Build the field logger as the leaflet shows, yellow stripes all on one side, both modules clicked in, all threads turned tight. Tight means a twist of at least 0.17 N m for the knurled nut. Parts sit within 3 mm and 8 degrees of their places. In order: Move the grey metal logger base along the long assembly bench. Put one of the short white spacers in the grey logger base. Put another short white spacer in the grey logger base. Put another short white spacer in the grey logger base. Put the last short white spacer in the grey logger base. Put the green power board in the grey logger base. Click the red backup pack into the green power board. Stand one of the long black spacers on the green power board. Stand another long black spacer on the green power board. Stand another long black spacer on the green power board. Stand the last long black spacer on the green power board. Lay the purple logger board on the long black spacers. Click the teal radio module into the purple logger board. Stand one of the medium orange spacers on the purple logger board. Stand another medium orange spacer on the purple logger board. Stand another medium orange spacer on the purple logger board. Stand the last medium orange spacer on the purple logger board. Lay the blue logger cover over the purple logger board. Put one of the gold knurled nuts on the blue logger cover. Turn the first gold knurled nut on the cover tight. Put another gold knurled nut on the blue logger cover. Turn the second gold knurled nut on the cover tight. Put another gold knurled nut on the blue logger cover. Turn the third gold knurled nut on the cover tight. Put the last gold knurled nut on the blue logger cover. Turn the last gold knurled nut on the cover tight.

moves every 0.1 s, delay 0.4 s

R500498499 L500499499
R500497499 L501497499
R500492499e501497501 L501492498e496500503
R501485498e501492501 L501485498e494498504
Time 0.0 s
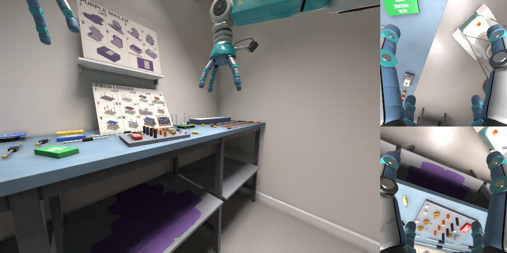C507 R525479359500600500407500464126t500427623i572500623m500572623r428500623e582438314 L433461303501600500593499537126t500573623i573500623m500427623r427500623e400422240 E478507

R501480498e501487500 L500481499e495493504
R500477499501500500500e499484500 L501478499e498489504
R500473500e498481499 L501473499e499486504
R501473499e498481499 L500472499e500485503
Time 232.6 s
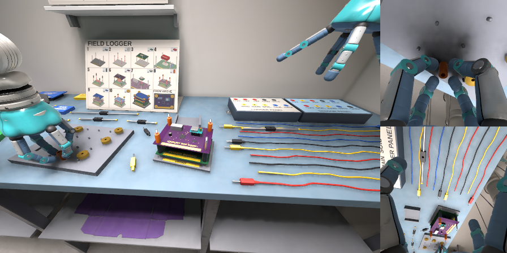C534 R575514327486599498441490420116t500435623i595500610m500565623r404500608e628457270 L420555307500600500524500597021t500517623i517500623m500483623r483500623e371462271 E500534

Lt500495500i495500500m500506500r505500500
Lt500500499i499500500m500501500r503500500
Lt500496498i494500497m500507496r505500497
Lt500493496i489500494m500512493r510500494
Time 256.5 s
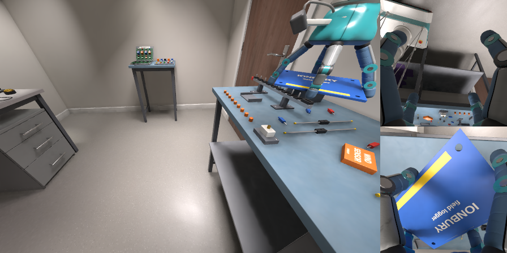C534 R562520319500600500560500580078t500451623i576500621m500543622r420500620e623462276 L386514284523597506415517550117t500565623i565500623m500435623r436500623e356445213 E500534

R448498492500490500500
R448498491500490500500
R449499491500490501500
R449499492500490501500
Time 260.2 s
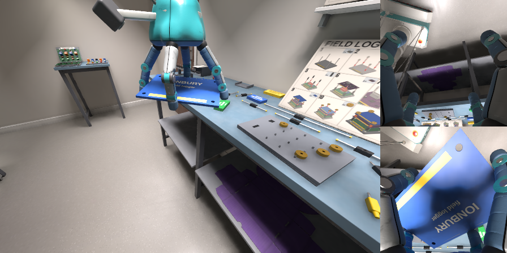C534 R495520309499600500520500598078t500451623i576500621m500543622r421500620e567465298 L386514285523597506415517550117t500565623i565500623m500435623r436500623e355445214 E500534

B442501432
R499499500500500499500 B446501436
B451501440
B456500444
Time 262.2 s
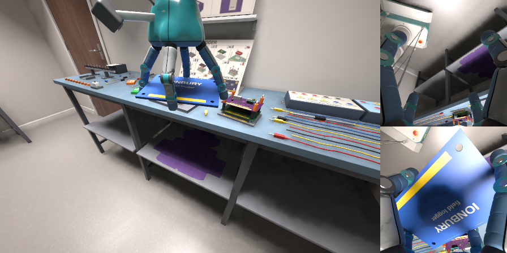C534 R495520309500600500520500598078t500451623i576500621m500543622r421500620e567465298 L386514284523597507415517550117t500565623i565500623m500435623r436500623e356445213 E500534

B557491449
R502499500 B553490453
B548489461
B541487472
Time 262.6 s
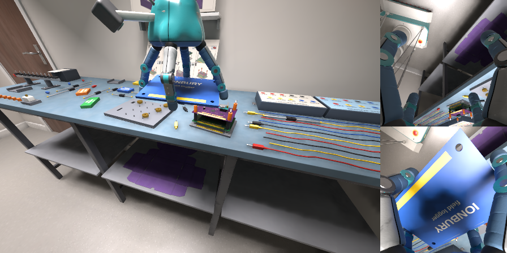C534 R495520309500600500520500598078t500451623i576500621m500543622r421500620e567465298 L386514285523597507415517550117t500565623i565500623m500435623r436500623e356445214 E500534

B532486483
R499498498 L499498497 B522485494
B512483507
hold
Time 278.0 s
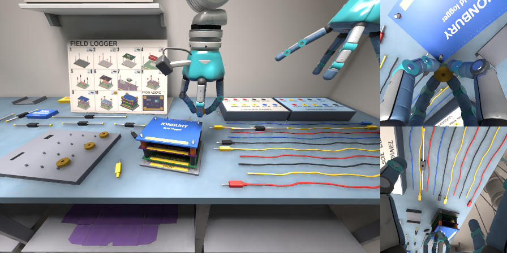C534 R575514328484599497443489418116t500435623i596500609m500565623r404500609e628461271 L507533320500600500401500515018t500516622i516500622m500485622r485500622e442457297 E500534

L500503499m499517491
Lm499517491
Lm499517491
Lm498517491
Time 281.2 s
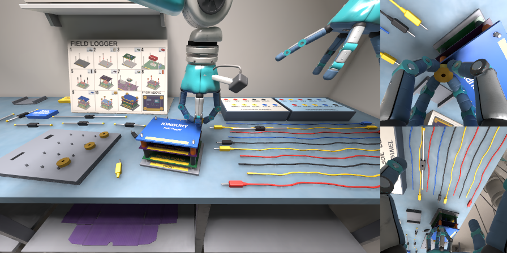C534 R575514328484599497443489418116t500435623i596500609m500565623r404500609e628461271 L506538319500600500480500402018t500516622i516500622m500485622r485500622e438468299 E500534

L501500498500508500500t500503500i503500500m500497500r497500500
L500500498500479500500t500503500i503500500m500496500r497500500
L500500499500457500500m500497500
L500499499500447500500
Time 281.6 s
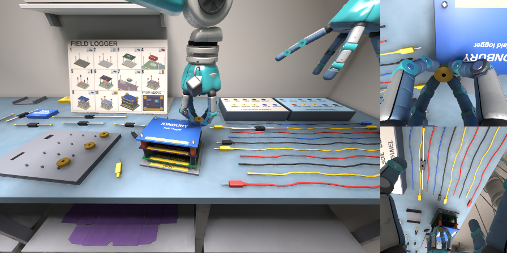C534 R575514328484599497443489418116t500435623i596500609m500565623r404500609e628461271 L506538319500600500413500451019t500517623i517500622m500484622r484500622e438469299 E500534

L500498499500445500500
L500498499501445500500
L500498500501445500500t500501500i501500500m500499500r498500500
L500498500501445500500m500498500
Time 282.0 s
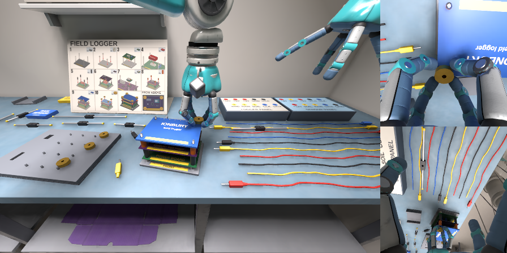C534 R575514328484599497443489418116t500435623i596500609m500565623r404500609e628461271 L506539319500600500427500432026t500520623i520500622m500481622r481500622e438469298 E500534

L500498499501444500500i502500501m500498501r498500501e502495500
L500498499501444499500t500501501m500498501
L500498499501445499500
L500498499500445500500t500501500r499500500
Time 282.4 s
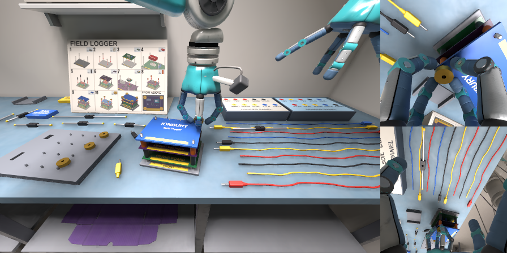C534 R575514328484599497443489418116t500435623i596500609m500565623r404500609e628461271 L506539319500600500501500400028t500521623i521500622m500480622r480500622e439468298 E500534

L500498499500444500500
L500499499501445500500
L500499499501445500500
L500498499500445499500
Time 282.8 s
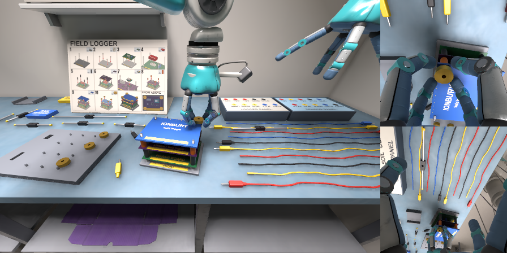C534 R575514328484599497443489418116t500435623i596500609m500565623r404500609e628461271 L506538319500600500576500435031t500522623i522500623m500478623r478500623e439467298 E500534

L500498500501444499500
L499498500501444500500
L499498499500445500500e502494500
L500498499500445500500
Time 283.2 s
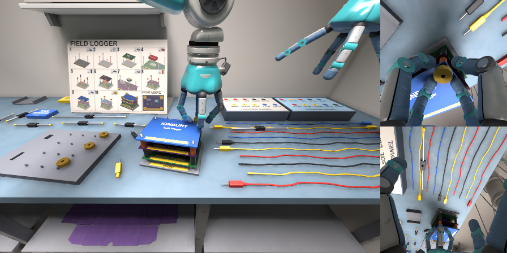C534 R575514328484599497443489418116t500435623i596500609m500565623r404500609e628461271 L506538319499600500599501513032t500523623i522500623m500478623r477500623e439466298 E500534

L500498499501445500500
L500499498500444500500
L500498499500444500500
L500498499501445500500
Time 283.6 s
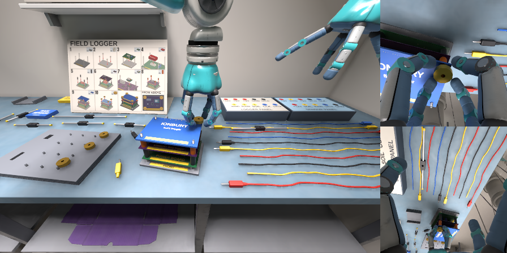C534 R575514328484599497443489418116t500435623i596500609m500565623r404500609e628461271 L506538319500600500556500583032t500523623i522500623m500478623r477500623e439464298 E500534

L500499499501445500500
L500499499500445500500
L500498499500445500500t500496500i495500500m500504500r504500500
L500498499501445500500t500490500m500505500r510500500
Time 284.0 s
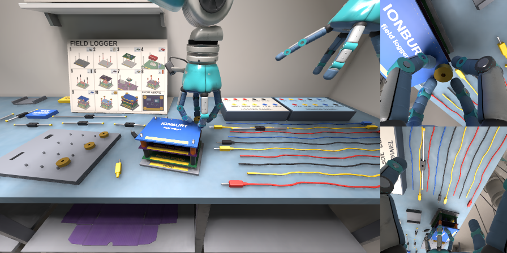C534 R575514328484599497443489418116t500435623i596500609m500565623r404500609e628461271 L506538319500600500475500597032t500523623i522500623m500478623r477500623e440462298 E500534

L500498499501448500500t500492500i494500500m500505500r505500500
L500499499500467500500i494500500m500505500r505500500
Lt500501500i499500500m500505500r501500500
Lt500496498i495500498m500503498r504500498
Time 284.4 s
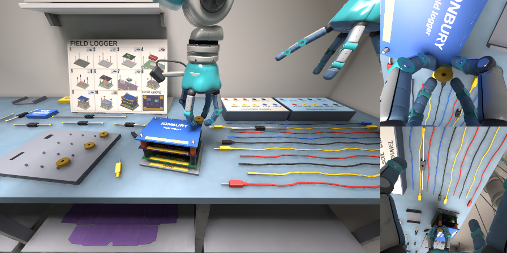C534 R575514328484599497443489418116t500435623i596500609m500565623r404500609e628461271 L506538319500600500412500547031t500522623i522500623m500478623r478500623e441461298 E500534

Lt500491496i488500494m500510495r512500495
L500499499500504500500t500487494i484500492m500513493r515500492
L500498499500523500500
L500498499500544500500
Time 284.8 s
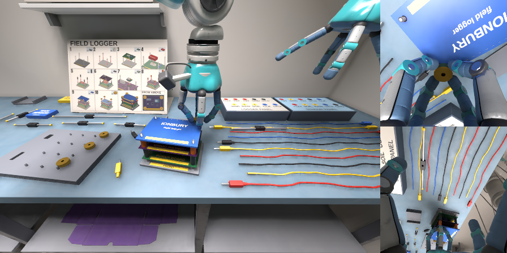C534 R575514328484599497443489418116t500435623i596500609m500565623r404500609e628461271 L506538319499600500400499498021t500517624i518500624m500482624r483500624e442459298 E500534

L500498499500553499500m500513493r514500493
L500498499500555500500i485500492m500514493
L500498499500556500500i484500492r515500493
L500498499500556500500t500488494
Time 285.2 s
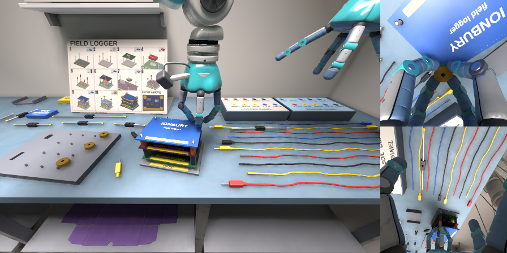C534 R575514328484599497443489418116t500435623i596500609m500565623r404500609e628461271 L506538319499600500401499514019t500516623i517500623m500484623r485500623e441460298 E500534

L500498499500555500500m500515492r515501492
L500498499500555500500i483501491r516501491
L500498499500555500500i483501491m500516492r516501491
L500498499500555501500t500487493r516501491
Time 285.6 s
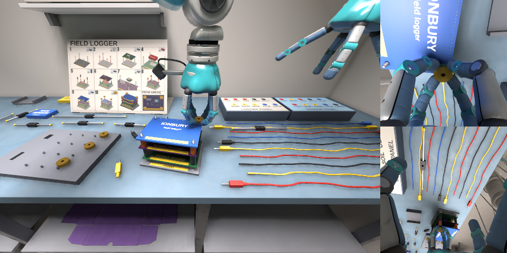C534 R575514328484599497443489418116t500435623i596500609m500565623r404500609e628461271 L506538319500600500443500582018t500516623i516500623m500484623r485500623e440462298 E500534

L500498499500556501500i482501490r517501491
L500498500499556500500i482501490m500517491r517501491
L500498500499555500500i481501490r517501491
L500498500500555500500t500487493i481501490r518501490
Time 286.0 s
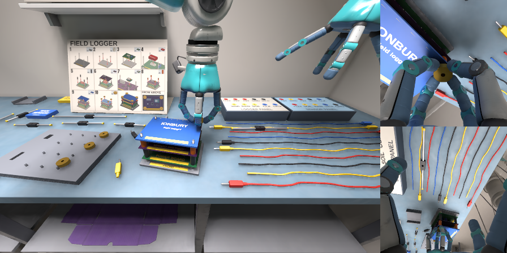C534 R575514328484599497443489418116t500435623i596500609m500565623r404500609e628461271 L506538319500600500523500597018t500515623i516500623m500484623r485500623e439464298 E500534

L500498500500556500500t500486493m500518490r519501490
L500498500500556500500i481501490r519501490
L500498500500555500500
L501498500500555500500
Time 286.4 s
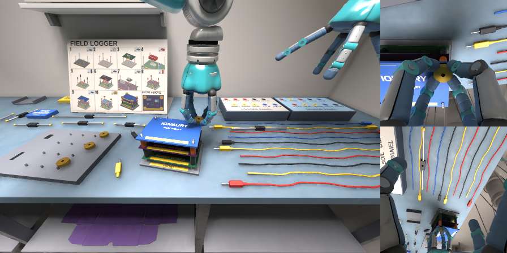C534 R575514328484599497443489418116t500435623i596500609m500565623r404500609e628461271 L506538319500600500588500548018t500515623i516500623m500484623r485500623e439466298 E500534

L501498500500555500500
L501498500500555500500
L501498500500556500500
L501498500500556500500i482501490r519501489
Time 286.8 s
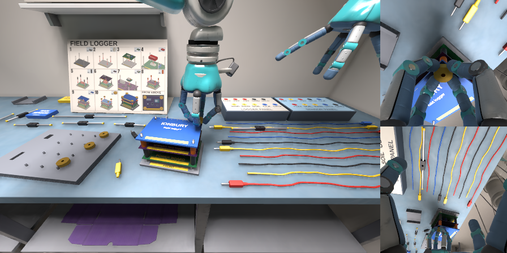C534 R575514328484599497443489418116t500435623i596500609m500565623r404500609e628461271 L506538319500600500594500466018t500515623i516500623m500484623r485500623e439467299 E500534

L501498500500556500500
L501498499500555500500
L501498499500555500500
L501498499500556500500t500489494i486501492m500514493r515501492
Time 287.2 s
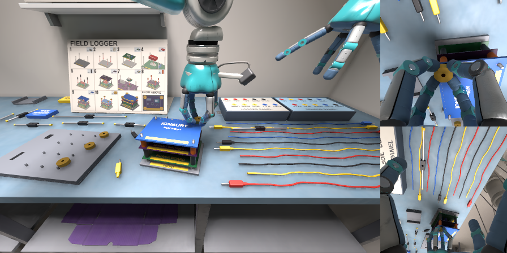C534 R575514328484599497443489418116t500435623i596500609m500565623r404500609e628461271 L506538319500600500537500407018t500515623i516500623m500484623r484500623e438468299 E500534

L501498499500556500500t500496498i495500498m500505498r505500498
L502498499500552500500t500501500i501500500m500499500r499500500
L501498499500531500500t500502500i502500500m500498500r498500500
L501498499500506500500t500503500i503500500m500496500r497500500
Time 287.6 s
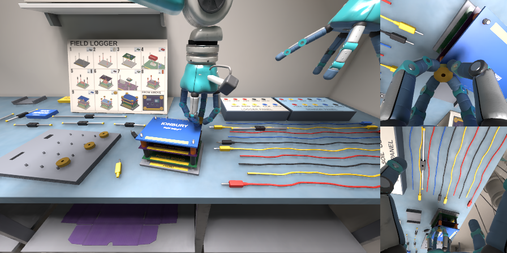C534 R575514328484599497443489418116t500435623i596500609m500565623r404500609e628461271 L506538319500600500456500410018t500515623i516500623m500484622r485500623e438468299 E500534

L501499499500479500500t500503500i504500500m500495500r496500500
L500499499500457500500t500505499i504500500r495500500
L500499499500447500500t500504499
L500499499500445500500
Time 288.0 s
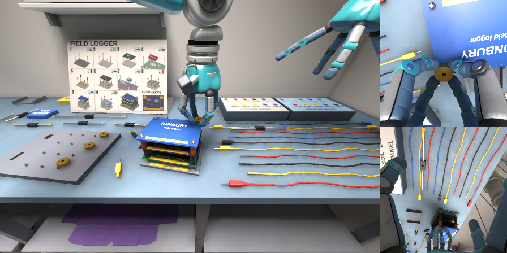C534 R575514328484599497443489418116t500435623i596500609m500565623r404500609e628461271 L506538319500600500409500459022t500518624i518500623m500483623r483500623e438469299 E500534

L500499499501445500500t500501500
L499498499501445500500t500499500e500495500
L500498499500444500500
L500498499500444500500
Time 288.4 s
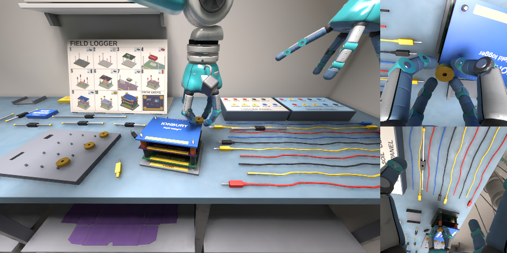C534 R575514328484599497443489418116t500435623i596500609m500565623r404500609e628461271 L506538319500600500442500418031t500522623i522500623m500478623r478500623e438469298 E500534

L500499499501445500500
L500499499501444500500
L500499499501444499500
L500498499501445499500
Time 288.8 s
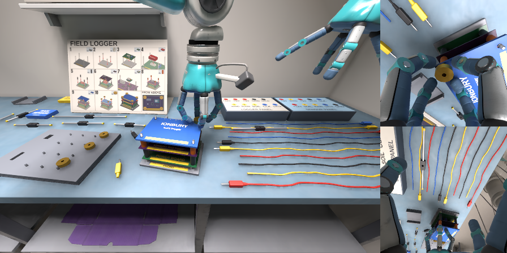C534 R575514328484599497443489418116t500435623i596500609m500565623r404500609e628461271 L506538319500600500523500403031t500523623i522500623m500478623r477500623e439467298 E500534

L499498499500445500500
L499499499500444500500
L500499499501444500500
L500498499501445500500e503494500
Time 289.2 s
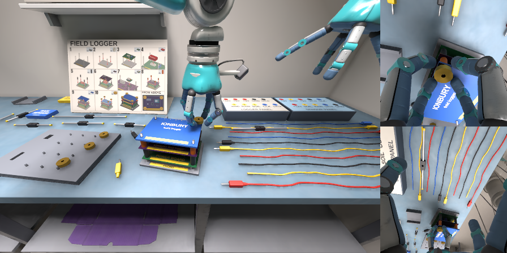C534 R575514328484599497443489418116t500435623i596500609m500565623r404500609e628461271 L506538319500600500588500452031t500522623i522500623m500478623r477500623e439467298 E500534

L500498499500445500500
L500498499500444500500
L500499499501444500500
L500499499501445500500
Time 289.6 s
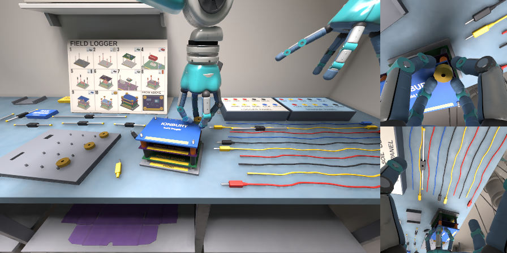C534 R575514328484599497443489418116t500435623i596500609m500565623r404500609e628461271 L506538319500600500594500534031t500522623i522500623m500478623r477500623e439466298 E500534

L500499499501445500500
L500498499501445500500
L500498499500444499500
L500499499500444499500
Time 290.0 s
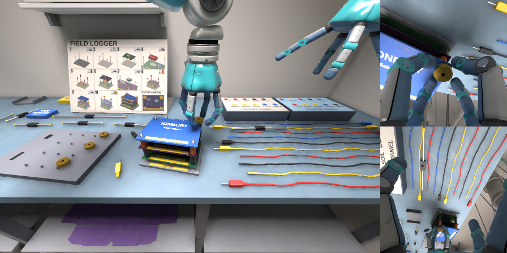C534 R575514328484599497443489418116t500435623i596500609m500565623r404500609e628461271 L506538319500600500537500593031t500522623i522500623m500478623r477500623e440464298 E500534

L500499499500445500500
L500499499501445500500t500497500i496500500m500503500r505500500
L500498499501445500500t500490500i495500500m500509500
L500498499500448500500t500493501i495500500m500507501r506500500e504493499
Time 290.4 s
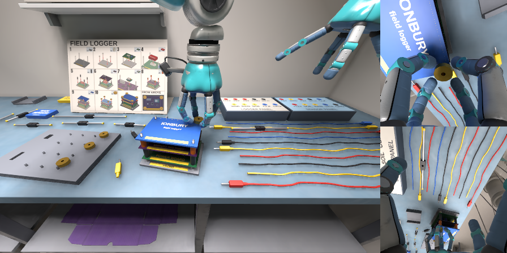C534 R575514328484599497443489418116t500435623i596500609m500565623r404500609e628461271 L506538319500600500456500590031t500522623i522500623m500478623r477500623e440462298 E500534

L499499500500468500500t500496500i495500500m500505500r506500500
L500499499500489500500t500502500i499500500m500500499r506500500
Lt500494497i494500497m500507496r505500497
Lt500489495i487500493m500514493r512500493
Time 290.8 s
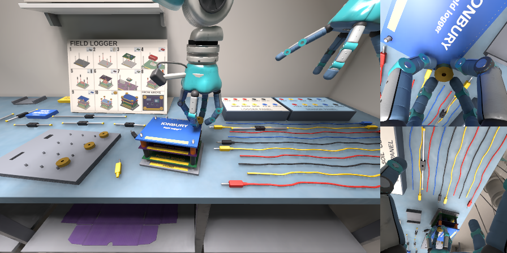C534 R575514328484599497443489418116t500435623i596500609m500565623r404500609e628461271 L506538319500600500404500527026t500519623i520500623m500480623r480500623e441460298 E500534

L500499499500504500500t500487494i485500492m500516493r513500492
L500498499500523500500t500489495i486500493
L500498499500544500500t500489495
L500498499500554500500m500515493r513500494
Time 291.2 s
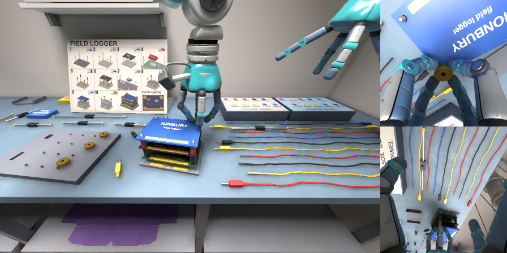C534 R575514328484599497443489418116t500435623i596500609m500565623r404500609e628461271 L506538319500600500400500498022t500518624i518500624m500482623r483500624e441459298 E500534

L500498499500555500500i486500493m500516492r513500493
L500498499500555500500t500488494i485500493
L500498499500556500500r514500493
L500498499500556500500m500517492
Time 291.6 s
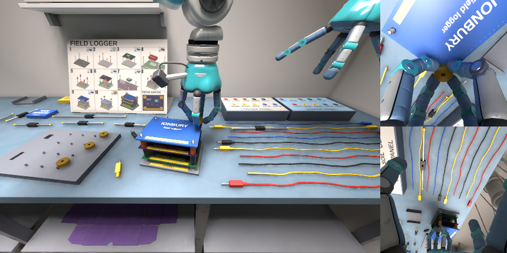C534 R575514328484599497443489418116t500435623i596500609m500565623r404500609e628461271 L506538319500600500405500532019t500516623i517500623m500484623r484500623e441460298 E500534

L500498499500555501500i484500492m500517491r515500492
L500498499500555501500t500487494m500518491
L500498499499556500500
L500498500499556500500t500487493i483500491m500518490
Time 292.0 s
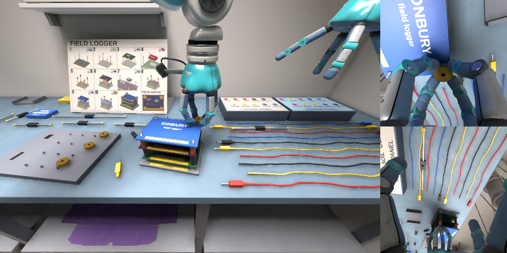C534 R575514328484599497443489418116t500435623i596500609m500565623r404500609e628461271 L506538319500600500461500592019t500516623i517500623m500484623r484500623e440462298 E500534

L500498500500555500500m500519490r516500491
L500498499500555500500t500487493
L500498500500555500500t500486492i482500490m500520488r518500490
L500498500500556500500
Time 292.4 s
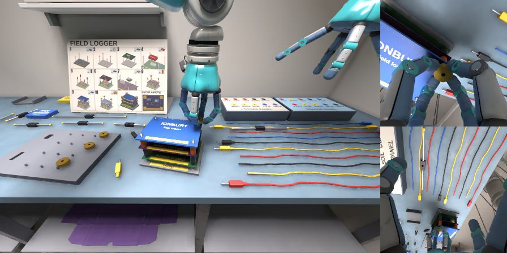C534 R575514328484599497443489418116t500435623i596500609m500565623r404500609e628461271 L506538319500600500543500590018t500516623i517500623m500484623r484500622e440464298 E500534

L501498500500556500500t500486493m500520489
L501498500500555500500
L501498500500555500500
L501498500500556500500
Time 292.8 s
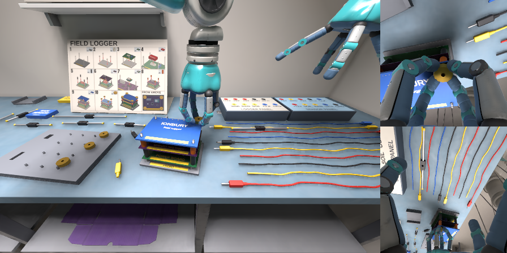C534 R575514328484599497443489418116t500435623i596500609m500565623r404500609e628461271 L506538319500600500596500528018t500515623i516500623m500484623r484500622e439466298 E500534

L501498499499556500500
L501498499499555500500
L501498499500555500500
L501498499500556500500
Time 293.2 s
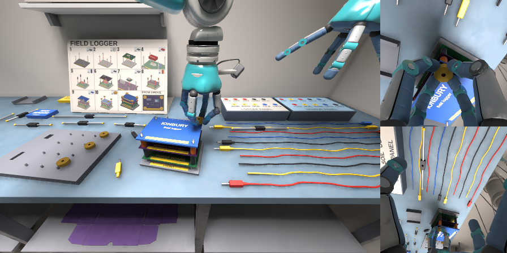C534 R575514328484599497443489418116t500435623i596500609m500565623r404500609e628461271 L506538319500600500585500447018t500515623i516500622m500484623r484500622e439467299 E500534

L501498499500556500500
L501498499500556500500
L501498499500555500500t500489494i487500493m500515492r513500493
L501498499500555500500t500496498i495500498m500505498r505500498
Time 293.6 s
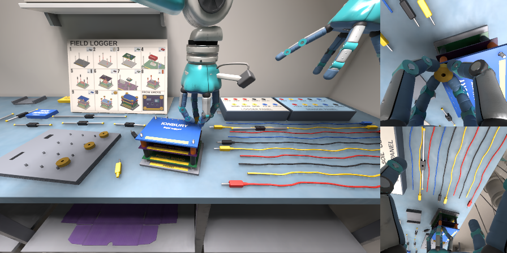C534 R575514328484599497443489418116t500435623i596500609m500565623r404500609e628461271 L506538319500600500517500401018t500516623i516500622m500484623r484500622e438468299 E500534

L501498499500552500500t500501500i501500500m500499500r499500500
L501498499500532500500t500502500i502500500m500498500r498500500
L501499499500507500500t500503500i503500500m500497500r497500500
L500499499500478500500t500503500i504500500m500496500r496500500
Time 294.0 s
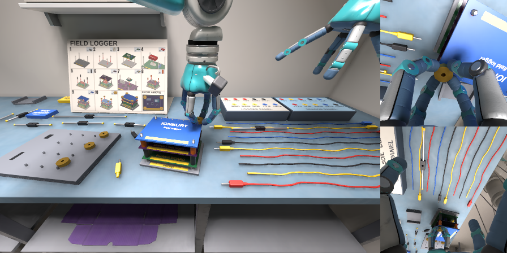C534 R575514328484599497443489418116t500435623i596500609m500565623r404500609e628461271 L506538319500600500438500422018t500516623i516500622m500484623r484500622e438469299 E500534

L500499499500456500500t500504499i504500500m500495500r495500500
L500499499500447500500r497500500
L500499499500445500500r498500500
L500499499500445500500
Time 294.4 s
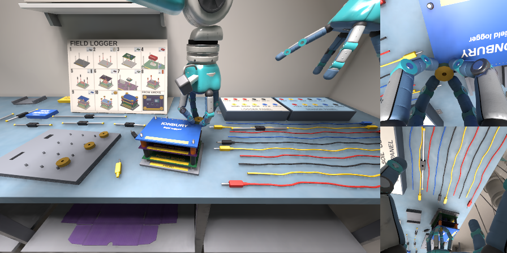C534 R575514328484599497443489418116t500435623i596500609m500565623r404500609e628461271 L506538319500600500409500459023t500519624i518500623m500482623r482500623e438469299 E500534

L500499499501444500500
L500498499501444500500e501496500
L500498499500445500500
L499498499500445500500
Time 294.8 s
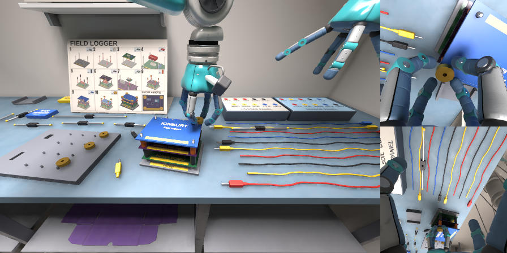C534 R575514328484599497443489418116t500435623i596500609m500565623r404500609e628461271 L506538319500600500460500408031t500523623i522500623m500478623r478500623e438469299 E500534

L499499499501445500500
L500498499501444500500
L500498499501444500500
L500499499501444500500
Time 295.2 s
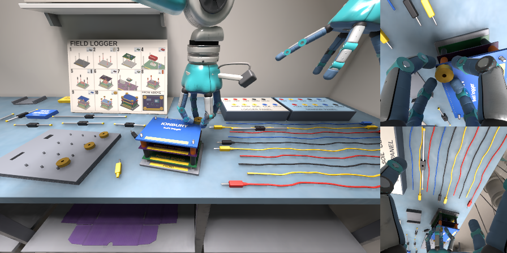C534 R575514328484599497443489418116t500435623i596500609m500565623r404500609e628461271 L506538319500600500542500409032t500523623i522500623m500478623r478500623e439468299 E500534

L500499499500445499500e501494500
L500499499500445499500
L500498500501445500500
L500498499501444500500
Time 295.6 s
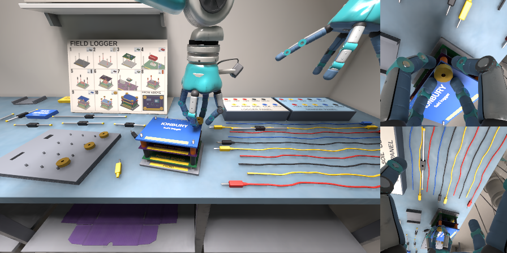C534 R575514328484599497443489418116t500435623i596500609m500565623r404500609e628461271 L506538319499600500596500472032t500523623i522500623m500478623r478500623e439467298 E500534

L500498499501444500500
L499499499500445500500
L500499499500445500500
L500499499501444500500
